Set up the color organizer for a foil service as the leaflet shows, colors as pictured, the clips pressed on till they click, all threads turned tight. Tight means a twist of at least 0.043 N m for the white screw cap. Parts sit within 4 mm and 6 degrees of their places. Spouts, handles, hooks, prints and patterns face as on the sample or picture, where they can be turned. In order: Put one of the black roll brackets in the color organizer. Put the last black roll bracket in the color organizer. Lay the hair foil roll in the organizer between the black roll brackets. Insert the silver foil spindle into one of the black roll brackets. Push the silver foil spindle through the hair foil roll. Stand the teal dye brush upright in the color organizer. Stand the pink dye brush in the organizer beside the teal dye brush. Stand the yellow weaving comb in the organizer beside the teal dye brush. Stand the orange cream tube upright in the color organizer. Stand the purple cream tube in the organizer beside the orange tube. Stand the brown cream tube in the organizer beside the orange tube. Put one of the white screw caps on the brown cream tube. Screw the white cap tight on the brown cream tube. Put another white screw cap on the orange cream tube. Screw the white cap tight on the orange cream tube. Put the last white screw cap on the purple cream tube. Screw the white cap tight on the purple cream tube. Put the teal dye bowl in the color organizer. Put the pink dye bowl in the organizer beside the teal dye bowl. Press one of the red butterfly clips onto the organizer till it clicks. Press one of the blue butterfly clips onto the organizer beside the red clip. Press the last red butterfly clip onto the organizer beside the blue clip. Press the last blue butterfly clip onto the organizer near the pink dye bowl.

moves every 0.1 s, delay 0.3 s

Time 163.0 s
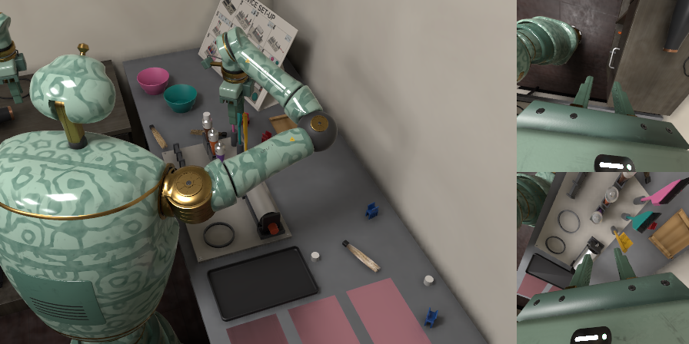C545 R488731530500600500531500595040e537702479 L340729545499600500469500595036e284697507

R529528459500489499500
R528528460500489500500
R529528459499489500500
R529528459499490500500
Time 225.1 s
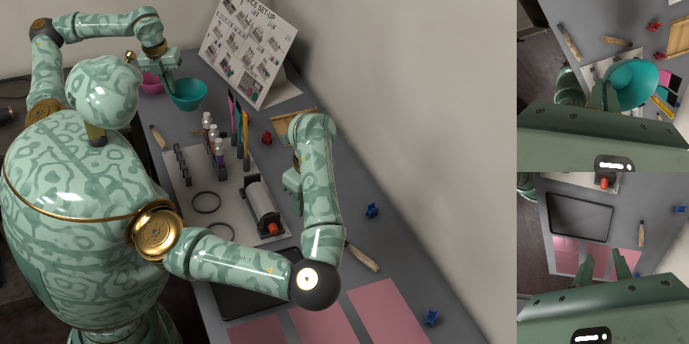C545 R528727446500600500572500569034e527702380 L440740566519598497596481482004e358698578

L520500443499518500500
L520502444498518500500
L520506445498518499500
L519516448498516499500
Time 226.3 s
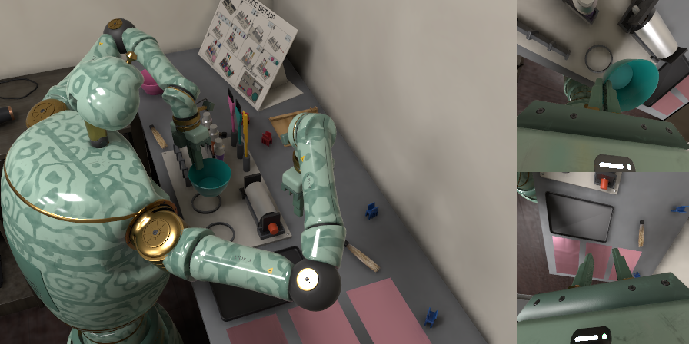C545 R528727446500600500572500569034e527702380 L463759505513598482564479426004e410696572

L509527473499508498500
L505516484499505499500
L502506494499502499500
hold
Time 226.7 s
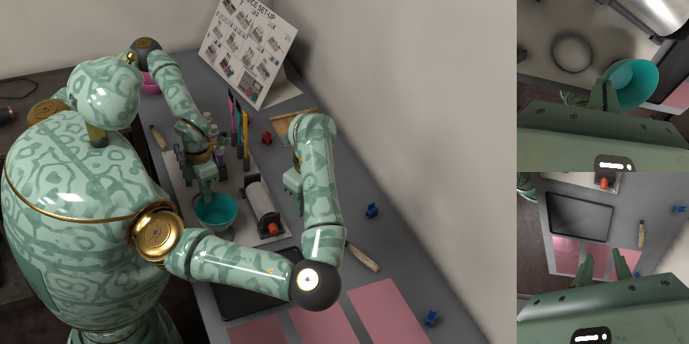C545 R529727446500600500572500569034e527702380 L469773490511597479550476417004e427705564

hold
hold
hold
L500504498
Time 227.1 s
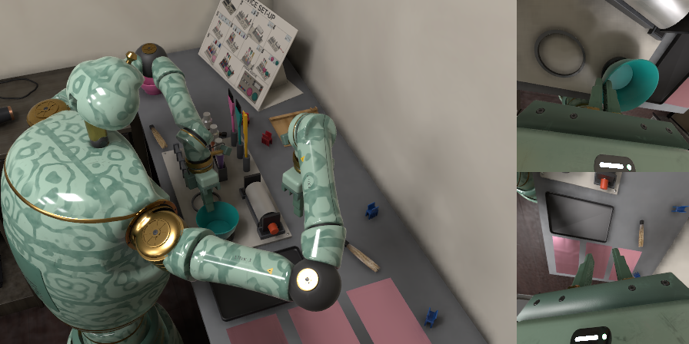C545 R529727446500600500572500569034e527702380 L470776487512597478547475415004e430708562

L500508497499500500500
L500510497
L500509499
hold
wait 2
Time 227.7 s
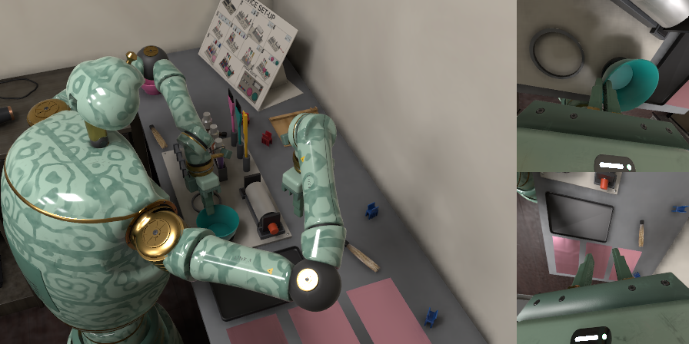C545 R529727446500600500572500569034e527702380 L470779487511597477547475416004e431710561

L500500499500500500518
hold
hold
hold
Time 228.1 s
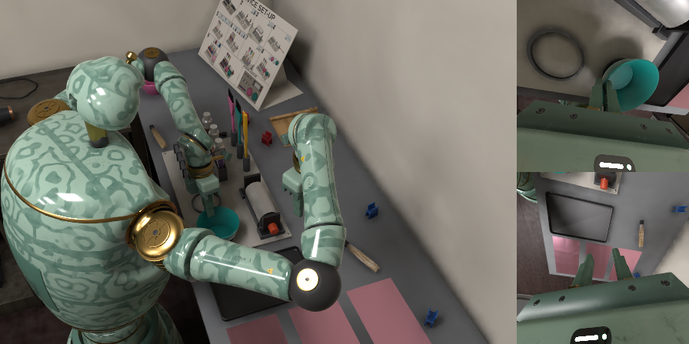C545 R529727446500600500572500569034e527702380 L470780487511597477547474416004e431711561

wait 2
L498494502
L498487503
L497479505
L495475508
L492476519501499501500
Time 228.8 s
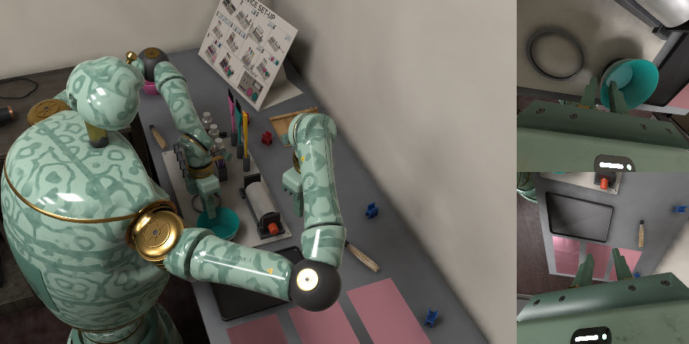C545 R529727446500600500572500569034e527702380 L470780487511597477547474416022e431711561

L489480530502498502500
L486484541503498504500
L484487548504497504500
L483489552504497504500
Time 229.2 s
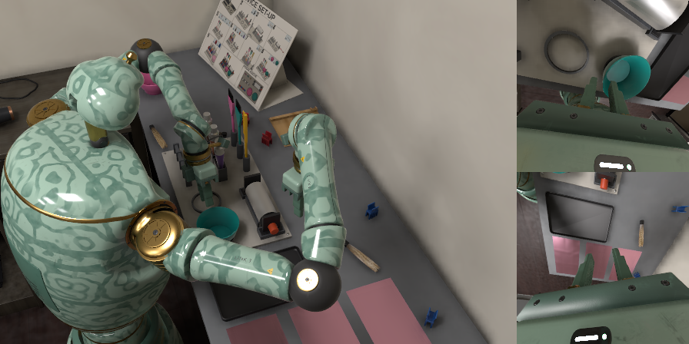C545 R529727446500600500572500569034e527702380 L468770491511597478548475416022e426705565

L482489552504497504508
L482490553504496505500
L482491553505496505500e461487510
L482493553505496505500e464488506
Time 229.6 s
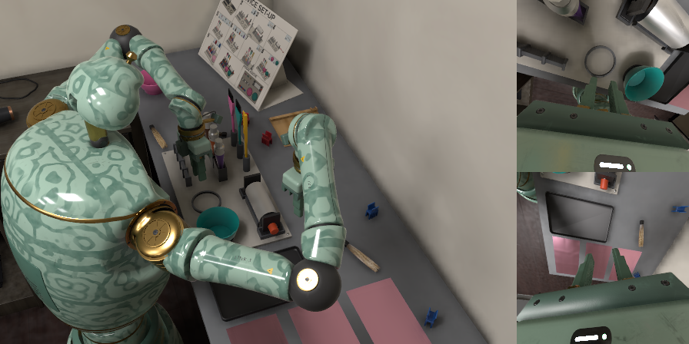C545 R529727446500600500572500569034e527702380 L462765510508598482552481417022e411700573

L482493554505497504500
L482495555505497504500
L482497555505496504500
L483498555505496504500
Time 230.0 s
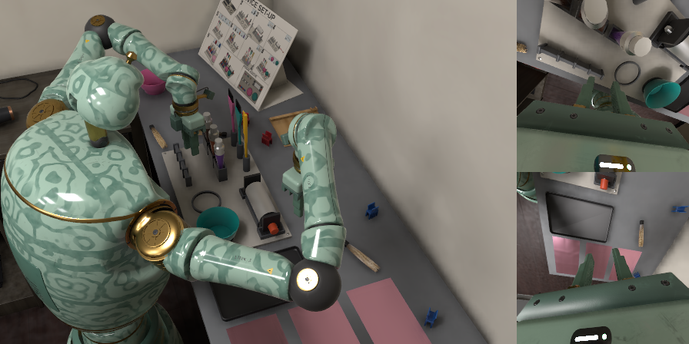C545 R529727446500600500572500569034e527702380 L455761531502599488557489419030e394695577

L483499554505496504500
L482501554506496504500
L482504555506496504500
L482505555505497504500
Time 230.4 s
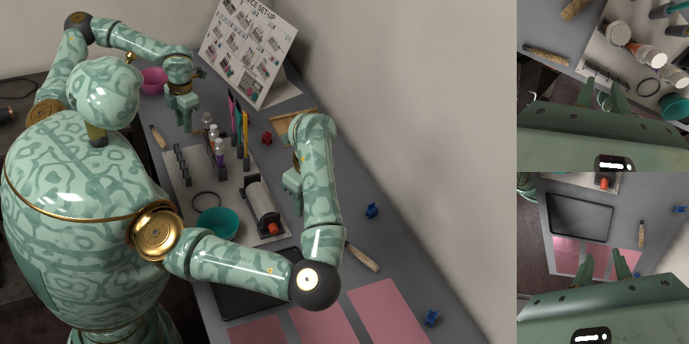C545 R528727446500600500572500569034e527702380 L447759553498600494562496421030e381694579

L482507555505497504500
L482508554506496504500e493499499
L483509554506496504500
L483510554506497504500
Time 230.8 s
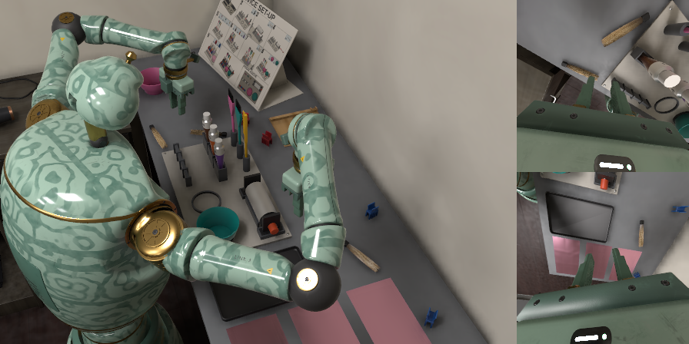C545 R528727446500600500572500569034e527702380 L440761575493600500566504425030e373695579

L482511553506497504500
L482511554506496503500e503512504
L482511554506496503500e504513504
L482512554506497503500
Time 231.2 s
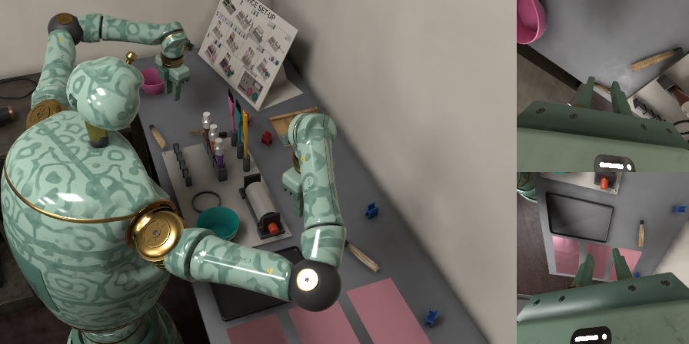C545 R529727446500600500572500569034e527702380 L433764597488599506569513429030e371696579

L483512552506497503500
L486513544505497503500
L490514533504498502500
L494510519
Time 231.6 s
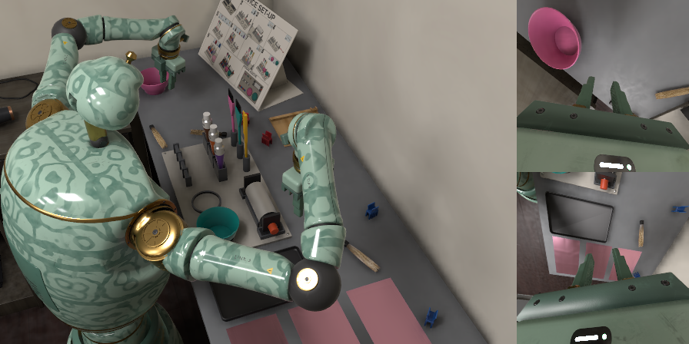C545 R528727446500600500572500569034e527702380 L426769619483598512572520433030e373700580

L497504507502500501500
L500499501
hold
L500501501
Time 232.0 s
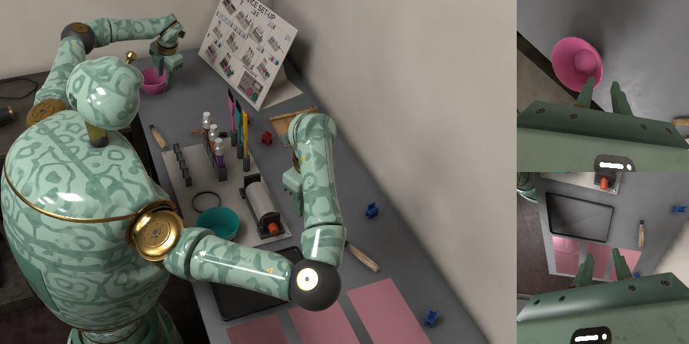C545 R529727446500600500572500569034e527702380 L422774633480597515573525436030e377704581

L498509503
L497517504
L496521504
L496519504501500499500
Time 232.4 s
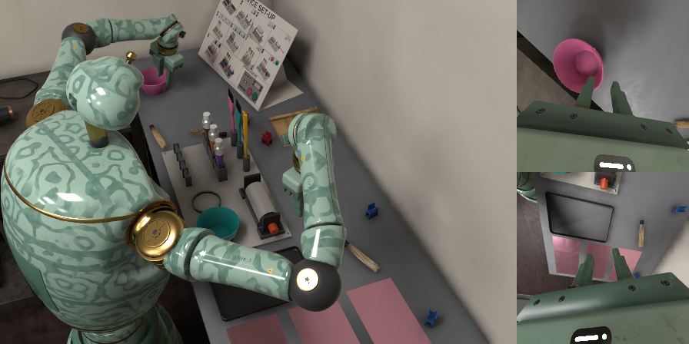C545 R529727446500600500572500569034e527702380 L422774633479596516573526437030e378704581

L497512502
hold
hold
hold
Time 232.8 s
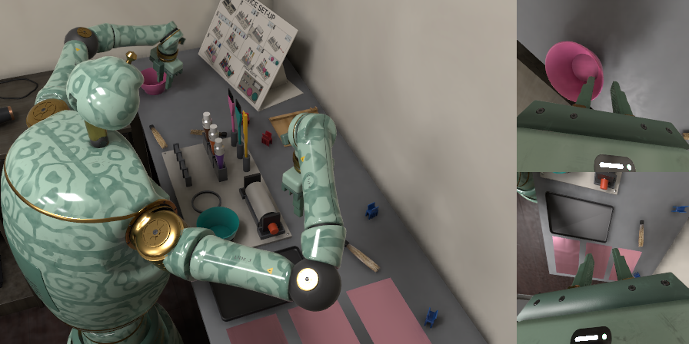C545 R529727446500600500572500569034e527702380 L421782635480597516573526437030e378708582

L499499500500500500470
hold
hold
hold
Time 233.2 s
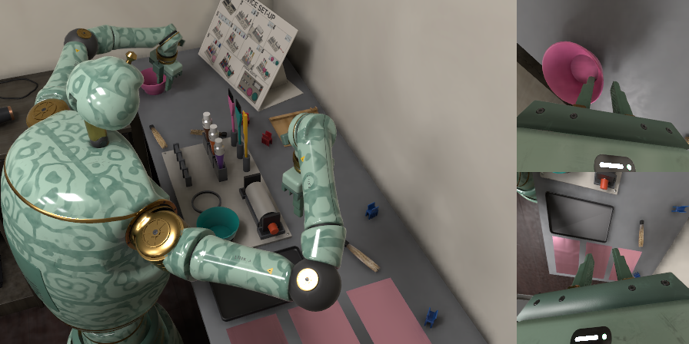C545 R529727446500600500572500569034e527702380 L420783635480597517573526437030e378709582

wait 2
L502491497500500500506
L505482493
L511476481500498500500
L515476468500495500500
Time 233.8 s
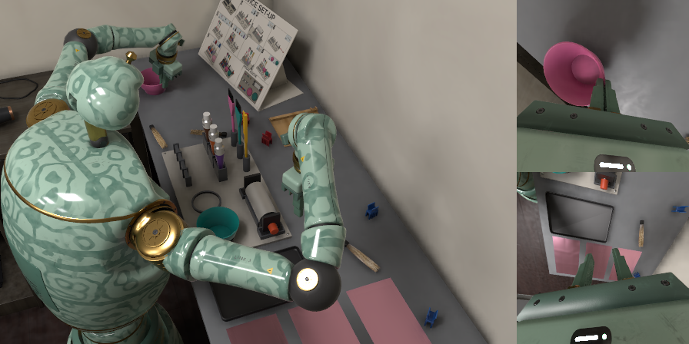C545 R528727446500600500572500569034e527702380 L420783635480597517573526437002e378709582

L518477458500493500500
L520479453499493500500
L521479451499492500500
L521480451499492500500
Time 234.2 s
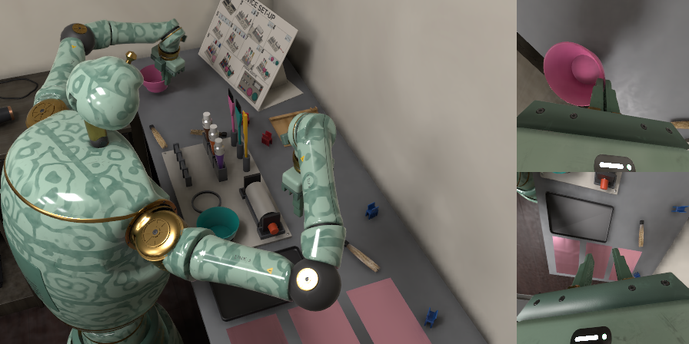C545 R528727446500600500572500569034e527702380 L424775628480596517575526439002e376704581

L521479450499492500500
L521479450499492500500
L521479450499492500500
L522480451499493500500
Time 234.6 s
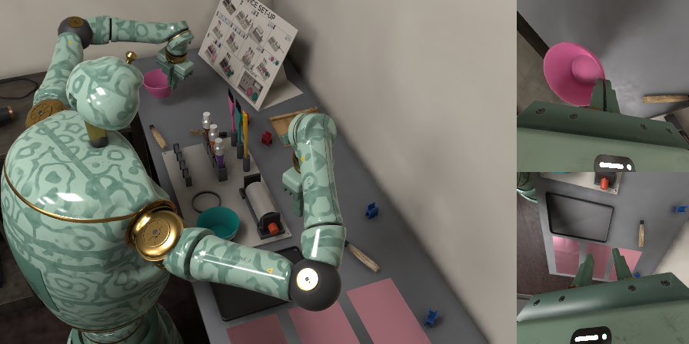C545 R528727446500600500572500569034e527702380 L433766609478597514581526448002e377698580

L522480451499493500500
L522479450499492500500e523484492
L521479450500492500500e525485491
L521479450500492500500
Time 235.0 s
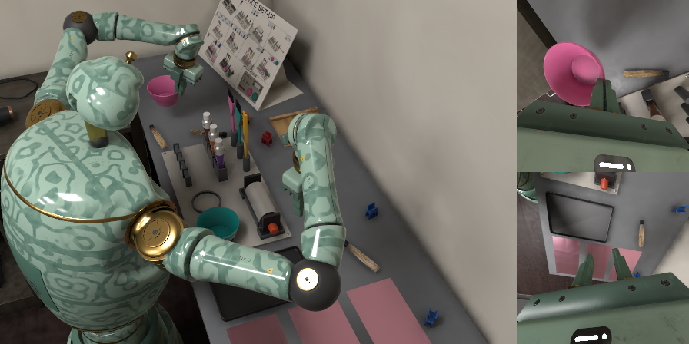C545 R528727446500600500572500569034e527702380 L442758589477597512586526457002e383693578

L521480451499492500500
L522481451499492500500
L522485450499492500500
L522488448500492500500
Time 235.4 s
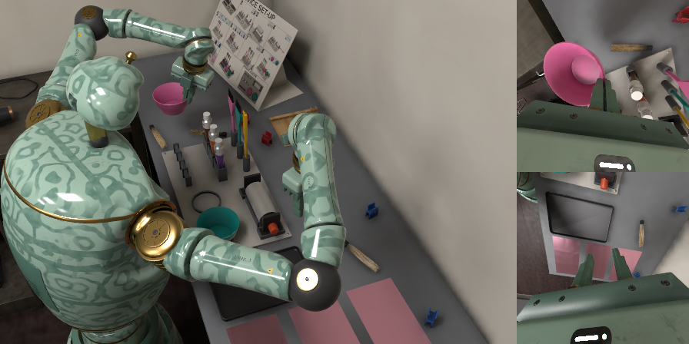C545 R528727446500600500572500569034e527702380 L450749568476597510591526467002e393688575

L523492448500492500500
L523494448499492500500
L523496447499492500500
L522500448499492500500
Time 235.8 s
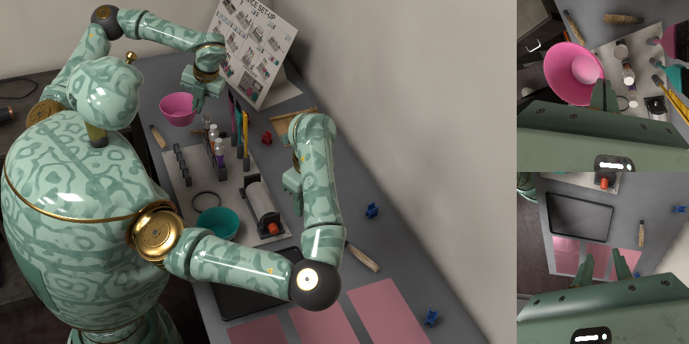C545 R528727446500600500572500569034e527702380 L460743548475597507594526477002e406685570

L520513452500493500500
L518528458500494500500
L516539464499494500500
L514544469499495500500
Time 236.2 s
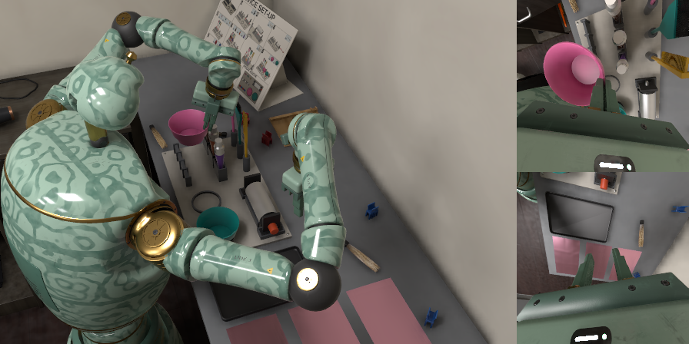C545 R528727446500600500572500569034e527702380 L469741527474596504596526488002e421685561

L512549474500496500500
L509549479500497499500
L505545488
L502537495
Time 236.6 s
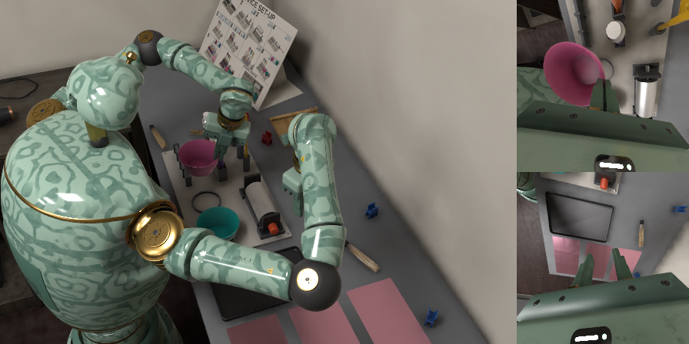C545 R529727446500600500572500569034e527702380 L476755512473596502596527496002e434696554

L500522499
hold
hold
hold
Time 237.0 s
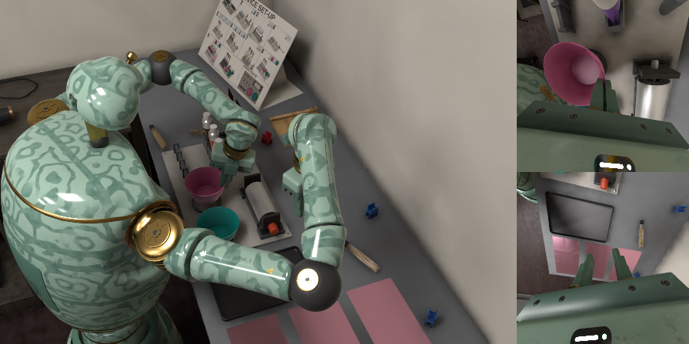C545 R529727446500600500572500569034e527702380 L478774506473596501596527498002e439708552

hold
hold
L500500501
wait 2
L499499500
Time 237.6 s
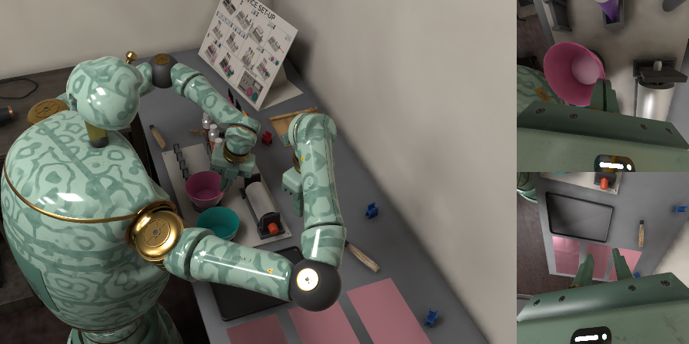C545 R529727446500600500572500569034e527702380 L478776506474597501597526498002e439709552

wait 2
L498504499
L497508499
L497510499
L499509500
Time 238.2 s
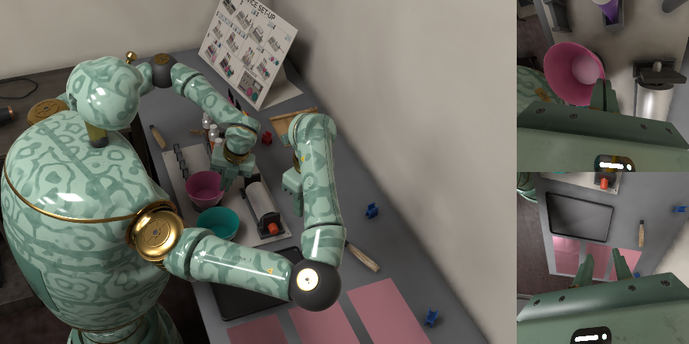C545 R529727446500600500572500569034e527702380 L478776506474597501597526498002e439709552

hold
hold
hold
L499500500500499500520
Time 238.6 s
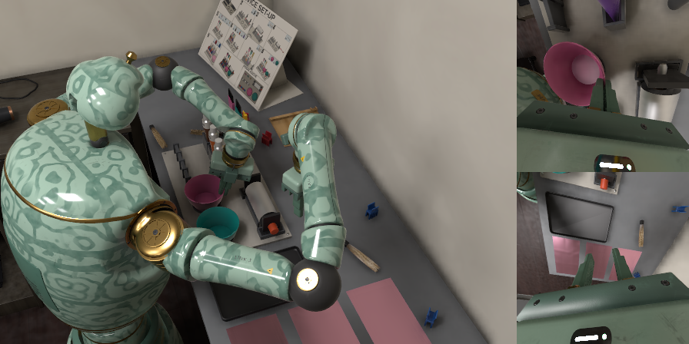C545 R529727446500600500572500569034e527702380 L478780506474597501596526498002e439712552

hold
hold
L500500499
hold
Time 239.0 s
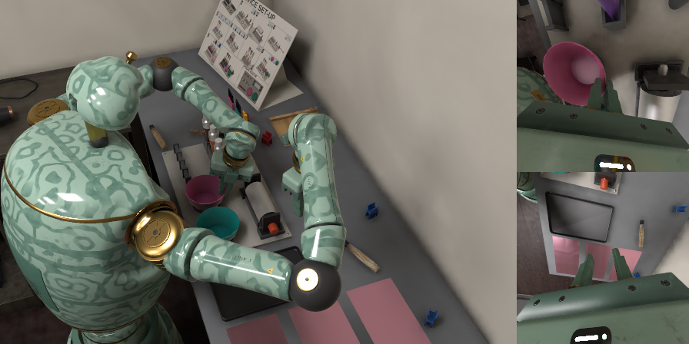C545 R529727446500600500572500569034e527702380 L478780506473596501596527499021e439712552

hold
hold
L501494500
L503487500
L505479500
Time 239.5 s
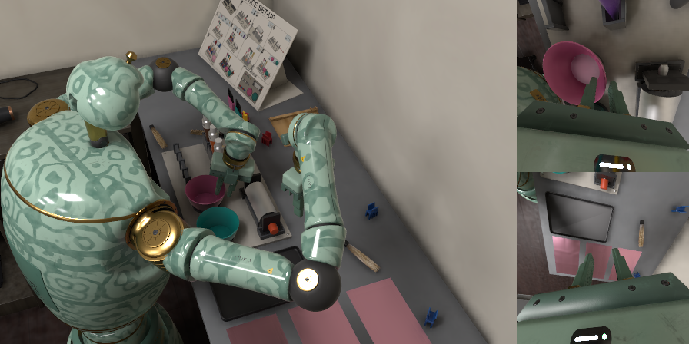C545 R529727446500600500572500569034e527702380 L478780506473596501596527499022e440712552

L506473501
L505466505500499499500
L504460509501496499500
L503457518502493498500
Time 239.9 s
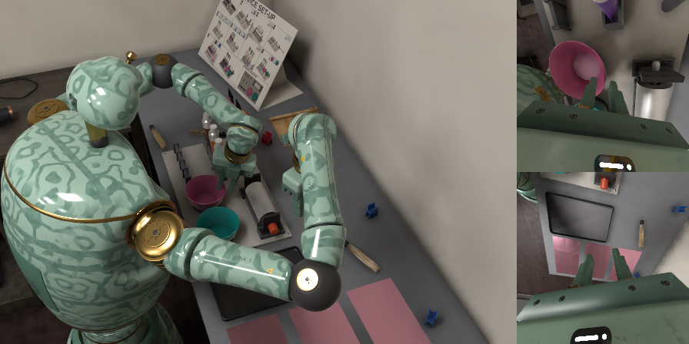C545 R529727446500600500572500569034e527702380 L479774506473596501596527499022e440709551

L503455525503490498500
L503455530503488498500
L503456532503486498500
L503456533503486497500
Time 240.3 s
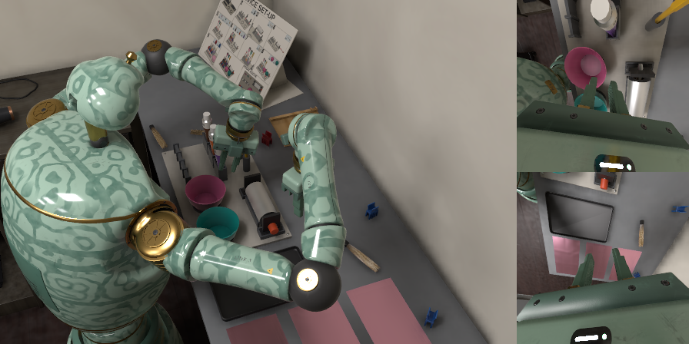C545 R529727446500600500572500569034e527702380 L481758511476597501597524506022e437699552

L503458534503486497520
L503466537503485497500
L504476541503483497500
L505488544504482497500
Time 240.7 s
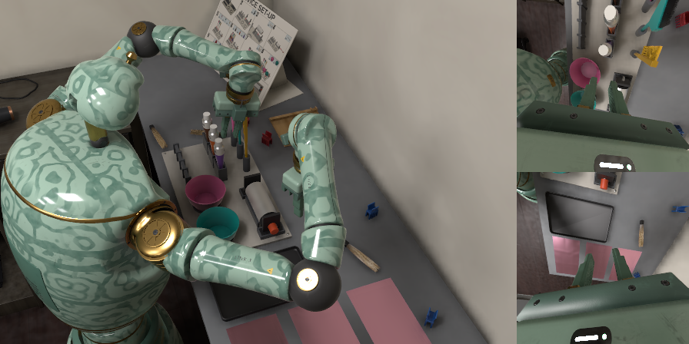C545 R529727446500600500572500569034e527702380 L483739525479598501595520526022e430688555

L505497545504482497500
L504501544503482496500
L504502545503481496500
L504503545503481496500
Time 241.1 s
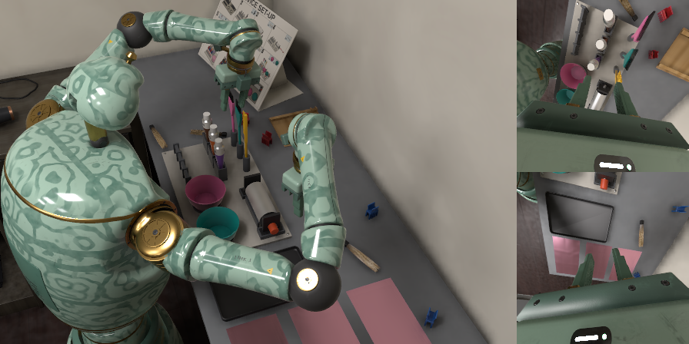C545 R528727446500600500572500569034e527702380 L485731542483599500586514549042e424682557

L505503544502482496500
L505503544502482496500
L505503545502481496500
L505508544502482496500
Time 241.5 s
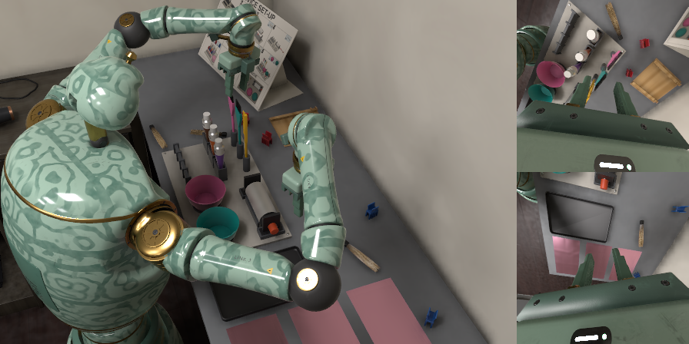C545 R528727446500600500572500569034e527702380 L487732560489599500570508571042e421684560

L504516542501483496500
L504530535501486497500
L503543527501488498500
L503549521501491498500
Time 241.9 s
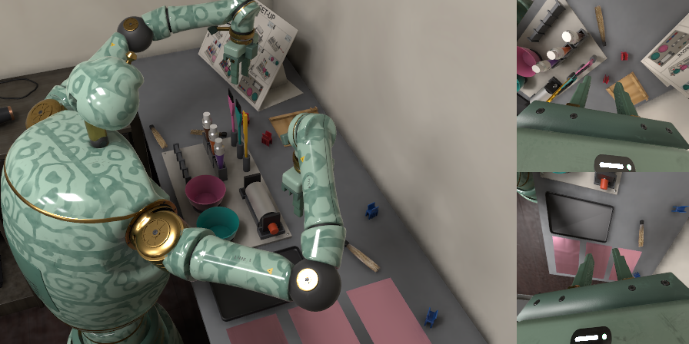C545 R528727446500600500572500569034e527702380 L489735579494600500550503587042e422688562

L502551518501492498500
L501552515501493498500
L501552512500495499500
L501545510500496499500
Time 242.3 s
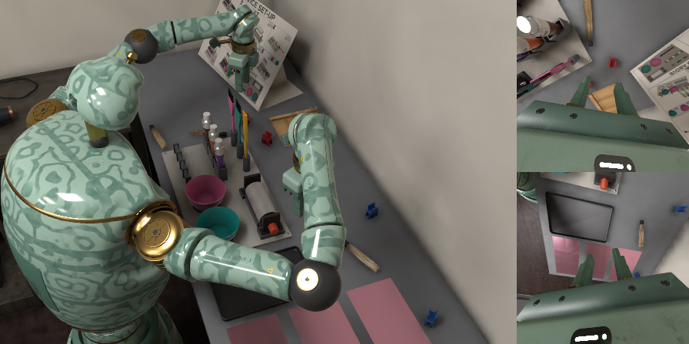C545 R529727446500600500572500569034e527702380 L490753590497600499535502594042e424699565

L501535507500497499500
L501519504
L500506501
hold
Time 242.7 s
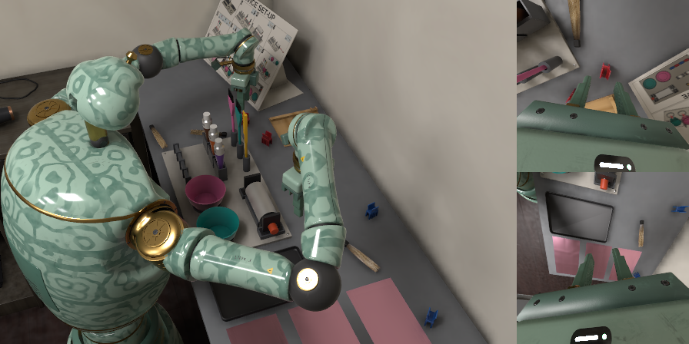C545 R529727446500600500572500569034e527702380 L491771595498600499528501596042e426711566

hold
hold
hold
L500509500501501500500
L499519500501502499500
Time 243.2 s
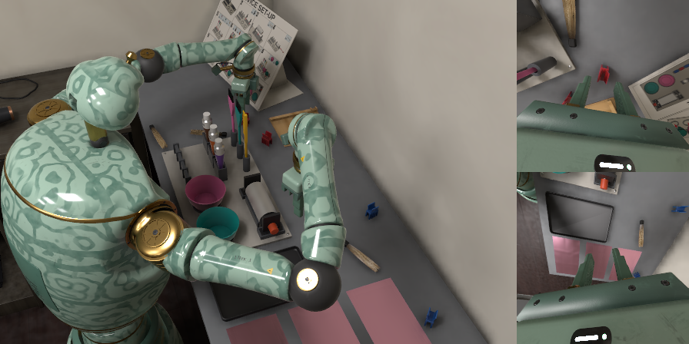C545 R529727446500600500572500569034e527702380 L491776596499600499527501596042e426714565

L499523500501502499500
L499520501
L500512499
hold
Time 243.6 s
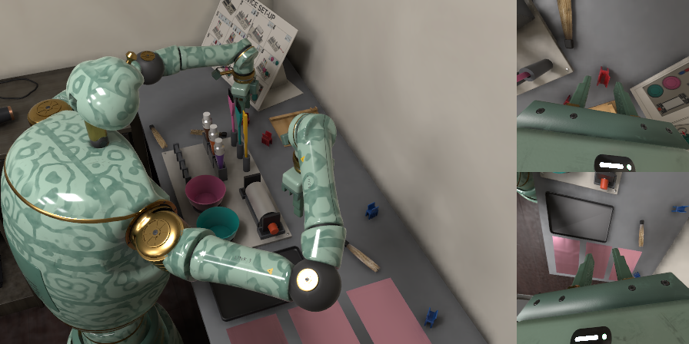C545 R529727446500600500572500569034e527702380 L491781596499600500529500596042e426717566

hold
hold
L500499500500500500460
L500499500500500500460
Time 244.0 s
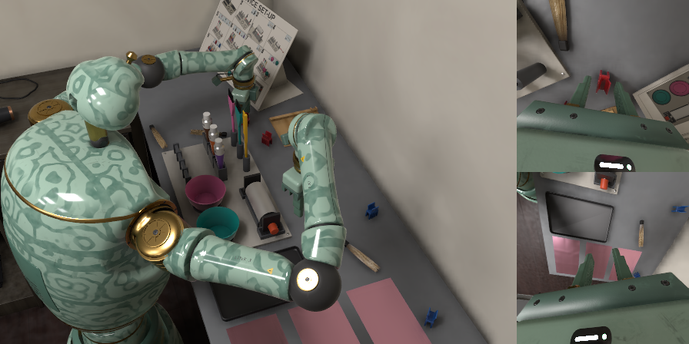C545 R529727446500600500572500569034e527702380 L491785596500600501529500596042e426720566

L500500500500500500463
L499500500
hold
hold
hold
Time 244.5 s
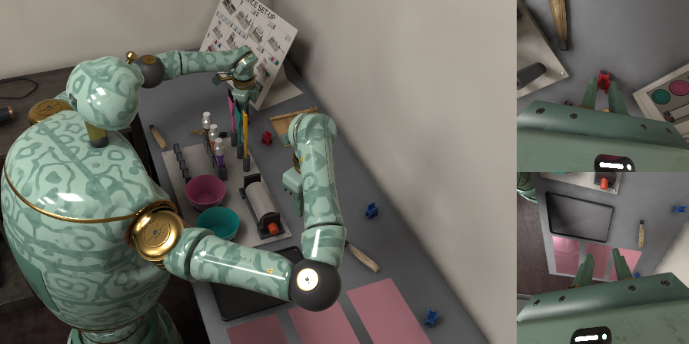C545 R529727446500600500572500569034e527702380 L491785596500600500529500596020e426720566

L499491500
L499480499
L497465498500502500500
L495456495500503500500
L493449494500504500500
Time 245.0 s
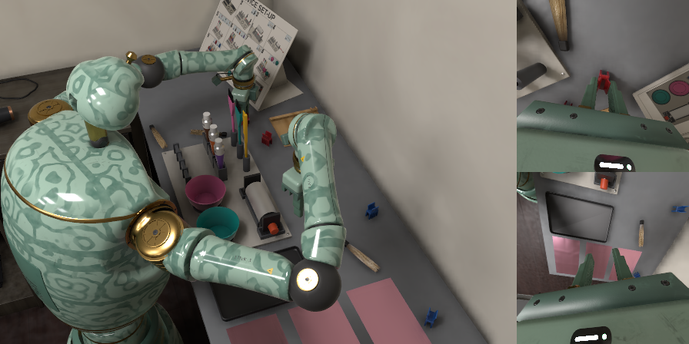C545 R529727446500600500572500569034e527702380 L491784596500600500529500596020e426719566

L490447491500505500500
L483451485500509501500
L475460479499513501500
L468470474499517500500
